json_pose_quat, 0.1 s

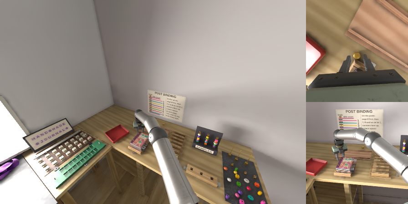R 776 167 36, 14 0 -99, 1 -100 0, 38. Base. Camera 23 139 735, 88 -11 -46, -12 -99 0
{"arm": {"position": [0.776, 0.167, 0.036], "rotation": [0.000, -0.998, -0.006, -0.068], "gripper": 0.038}, "base": [0.000, 0.000, 0.000]}

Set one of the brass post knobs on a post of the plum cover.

{"arm": {"position": [0.778, 0.167, 0.021]}}
